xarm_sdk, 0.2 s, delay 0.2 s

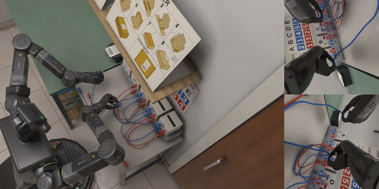R 534 31 124, 74 -38 -56, 45 89 -1, 5, tips 15 33 124, 15 61 125, 7 45 63, -10 43 56, -22 42 51. L 532 250 127, 67 49 -56, -58 81 1, 4, tips 15 -34 123, 15 -62 125, 7 -45 63, -10 -43 56, -22 -42 51. Base. Camera 269 -489 1544, 27 32 -91, 86 -50 8
right.set_servo_cartesian([533.5, 30.8, 123.7, -179.0, 55.8, 153.9])
right.set_gripper_position(41)
right.move_thumb(14.9, 33.2, 124.1)
right.move_index(15.4, 60.9, 125.5)
right.move_middle(6.5, 44.8, 63.2)
right.move_ring(-9.9, 43.3, 56.0)
right.move_little(-22.2, 41.6, 50.8)
left.set_servo_cartesian([531.7, 250.3, 127.3, 179.3, 55.7, -144.8])
left.set_gripper_position(35)
left.move_thumb(14.8, -34.4, 123.4)
left.move_index(15.3, -62.2, 125.0)
left.move_middle(6.8, -44.6, 63.2)
left.move_ring(-9.8, -42.8, 56.2)
left.move_little(-22.1, -41.8, 51.2)
base.move(0.0, 0.0, 0.0)

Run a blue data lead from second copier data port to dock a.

right.set_servo_cartesian([558.3, 112.7, 125.7, -180.1, 55.9, 168.8])
right.set_gripper_position(0)
right.move_thumb(16.1, 48.0, 119.1)
right.move_index(17.4, 47.0, 120.7)
right.move_middle(6.5, 44.8, 63.1)
right.move_ring(-10.0, 42.6, 56.6)
right.move_little(-21.6, 41.7, 51.6)
left.set_servo_cartesian([554.6, 251.4, 137.8, 180.0, 55.6, -162.0])
left.set_gripper_position(0)
left.move_thumb(15.8, -46.2, 119.5)
left.move_index(16.9, -49.3, 121.0)
left.move_ring(-9.9, -42.9, 56.1)
left.move_little(-21.9, -41.8, 51.2)
base.move(-0.1, 0.0, 0.0)
